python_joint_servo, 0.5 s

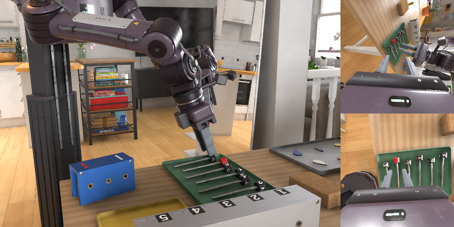R joints 59 29 -60 50 -64 -15 -133, 652 -204 56, 24 27 -93, 74 -67 0, 27. L joints 31 18 -39 77 -43 -14 -74, 595 -61 119, 40 -76 -52, 3 -55 83, 45. Torso joints 796. Camera 935 -895 303, -48 85 -21, 88 48 -2
right.servo_j([1.029, 0.508, -1.056, 0.872, -1.111, -0.262, -2.324])
right.gripper.move(0.027)
left.servo_j([0.545, 0.309, -0.688, 1.350, -0.750, -0.239, -1.290])
left.gripper.move(0.045)
torso.move(0.796)

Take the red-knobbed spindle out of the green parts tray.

right.servo_j([1.017, 0.447, -1.091, 0.752, -1.038, -0.230, -2.392])
right.gripper.move(0.018)
left.servo_j([0.545, 0.309, -0.688, 1.351, -0.750, -0.239, -1.290])
